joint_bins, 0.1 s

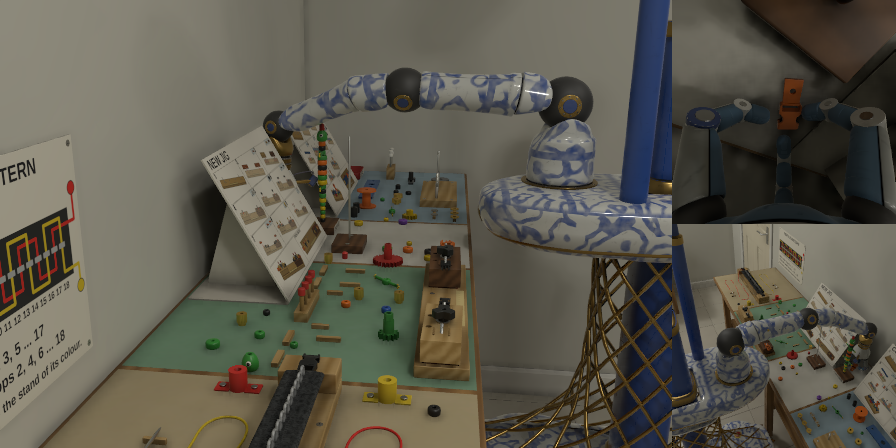R joints -3 81 -32 37 38 69 -112, 701 -63 5, 0 6 -100, -6 100 6, 38, tips 0 -26 133, 26 16 136, -22 13 133. Torso joints 566. Base. Camera 300 1599 503, 15 -95 -27, -99 -15 -1

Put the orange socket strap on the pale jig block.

128 129 128 127 128 128 129 65 128 128 128 127 128 127 128 128 128 128 128 128 128
